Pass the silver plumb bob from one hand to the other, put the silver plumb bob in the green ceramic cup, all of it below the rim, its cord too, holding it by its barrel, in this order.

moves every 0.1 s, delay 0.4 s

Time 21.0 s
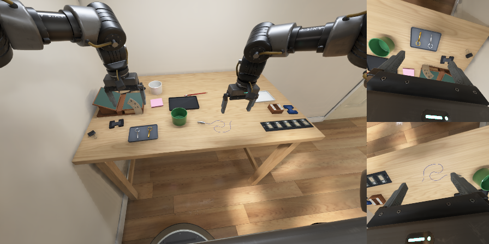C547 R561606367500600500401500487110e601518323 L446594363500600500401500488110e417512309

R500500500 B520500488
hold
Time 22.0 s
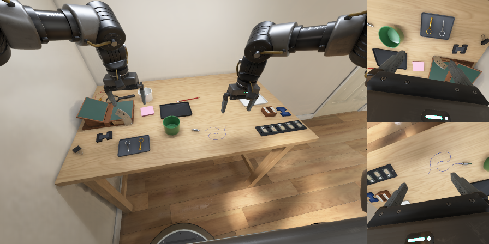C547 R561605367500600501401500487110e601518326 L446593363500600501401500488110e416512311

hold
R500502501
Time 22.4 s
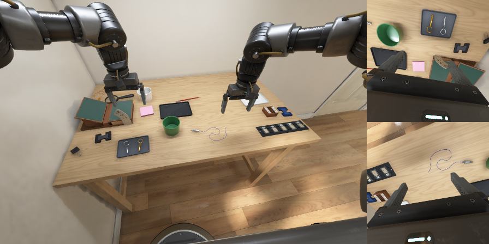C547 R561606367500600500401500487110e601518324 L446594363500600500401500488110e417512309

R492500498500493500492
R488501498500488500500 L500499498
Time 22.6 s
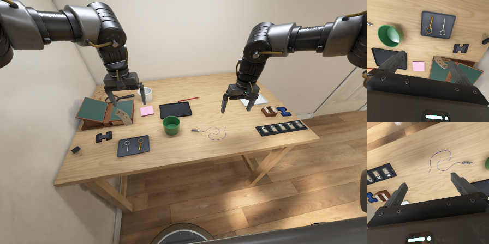C547 R561606367500600500401500487110e601518324 L446594363500600500401500488110e417512310

R485503500500485500493
R482505501500483500500
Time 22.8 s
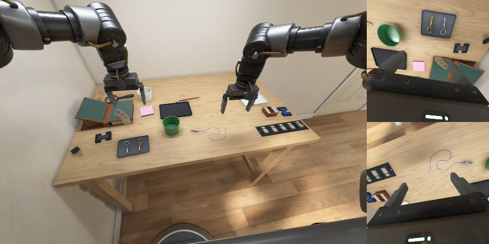C548 R561607367500600499401500486107e600518323 L446595363500600500401500488110e417512308

R480505500500482500493
R479505499500481500500
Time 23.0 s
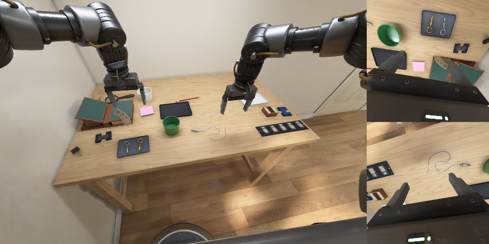C547 R559607367500600500402500480101e599518324 L446594363500600500401500488110e417512309

R480504499500481500493
R480504500500481500500e483498504
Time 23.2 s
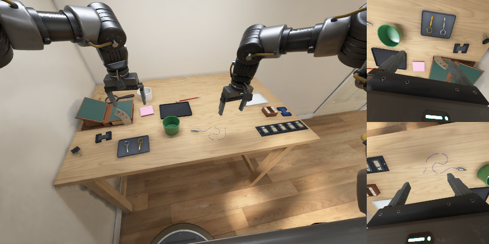C547 R555608367500600500405500468094e597518325 L446594363500600500401500488110e417512309

R480505500501481501493e483497503
R480505500500482500500
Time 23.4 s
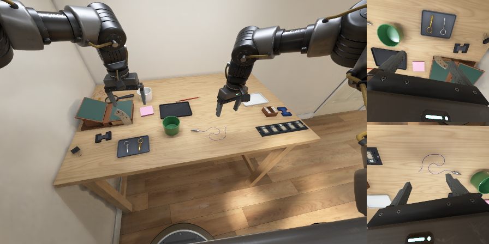C548 R551609366500600500411500455087e594518326 L446595363500600500401500488110e417512309

R480504499500481500493
R479504499500481500500
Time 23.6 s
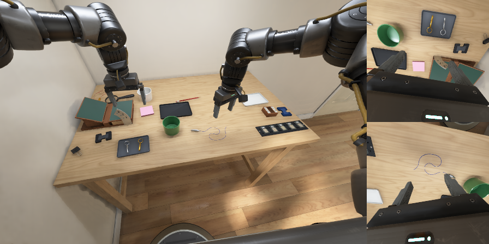C547 R545610367500600500420500439080e588518328 L446594363500600500401500488110e417512309

R480505500500481500493
R480505500500481500500
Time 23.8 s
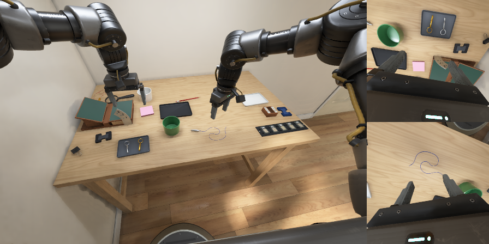C548 R541611367500600500430500429073e584517328 L446594363500600500401500488110e417512309

R480505500500481501493
R480505499500482501500
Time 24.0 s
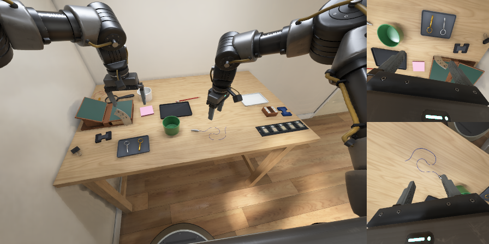C548 R538612366500600500438500422066e582517329 L446594363500600500401500488110e417512309

R481507499501483500495
R483512499501484500500
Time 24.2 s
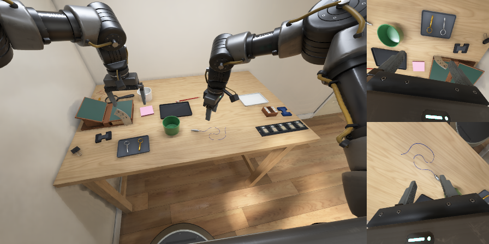C548 R532613366501600500453500412059e576518330 L446594363500600500401500488110e417512309

R486517500500487500500
R491522501500491500500e493521507
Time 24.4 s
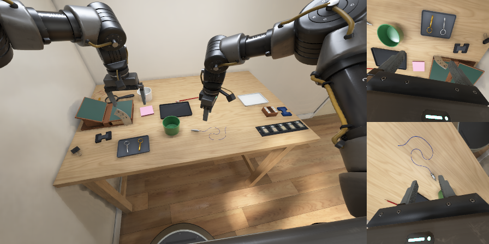C548 R528615366500600500465500406052e572519330 L446594363500600500401500488110e417512309

R495526500500495500500e497526508
R499523500
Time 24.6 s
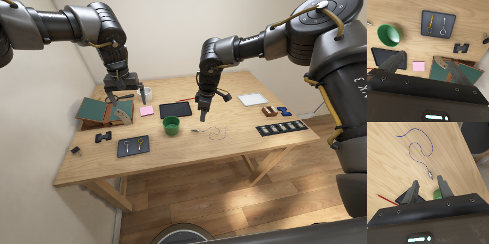C547 R524617366500600500477500403047e569520331 L446594363500600500401500488110e417512309

R499518500
R499510500
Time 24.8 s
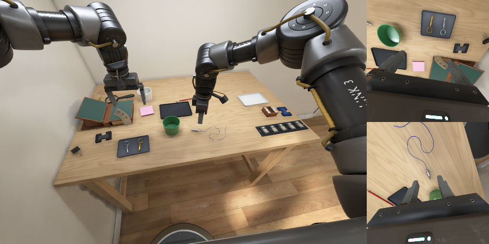C547 R522620366500600500483500401047e567521331 L446594363500600500401500488110e417512309

R500504499
hold
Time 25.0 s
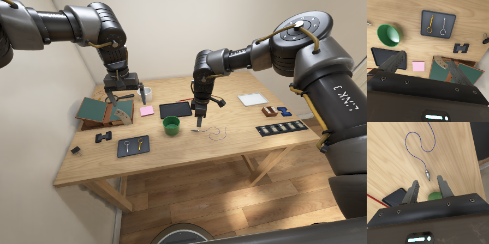C548 R521626366500600500486500401047e566527333 L446594363500600500401500488110e417512309

hold
R500500500
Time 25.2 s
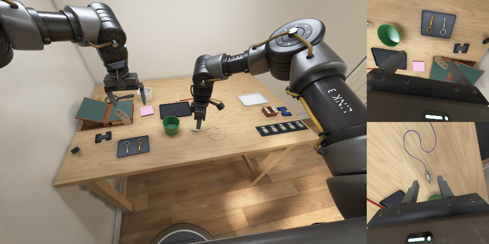C548 R521630366500600500486500401047e566531334 L446594363500600500401500488110e417512309

hold
hold
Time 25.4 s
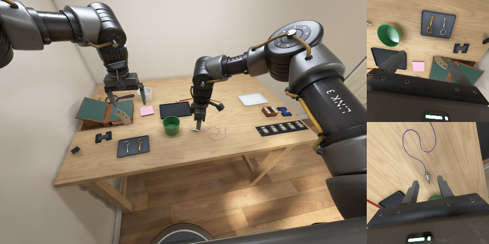C548 R521630366500600500486500401047e566531334 L446594363500600500401500488110e417512309

R500502500500499500497
R500506501500498500495
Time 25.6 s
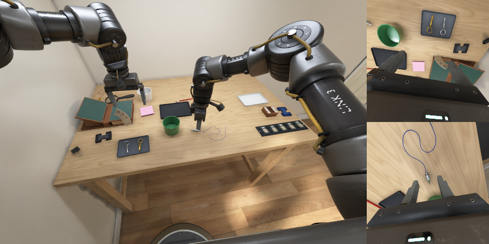C548 R521630366500600500486500401047e566531334 L446594363500600500401500488110e417512309

R500513502500498500500
R500518502500498500497
R500521502500498501500
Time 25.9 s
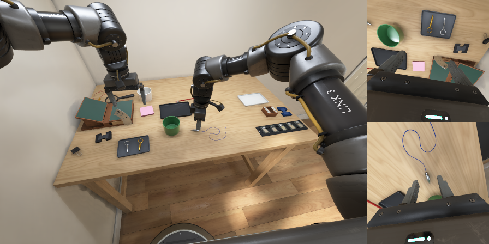C548 R521630366500600500487500401047e566531334 L446594363500600500401500488110e417512309

R500520502500498501500
R500518501500498500500
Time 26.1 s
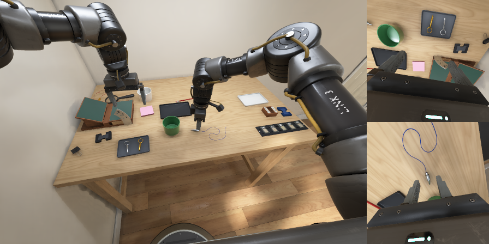C547 R521633367500600500488500401042e565533335 L446594363500600500401500488110e417512309

R500514500501499500497
R500508500
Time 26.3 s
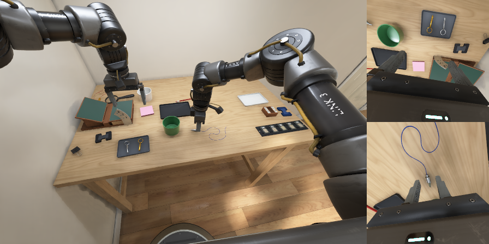C548 R521636367500600500489500401039e565535335 L446594363500600500401500488110e417512309

R500505500500500500500
hold
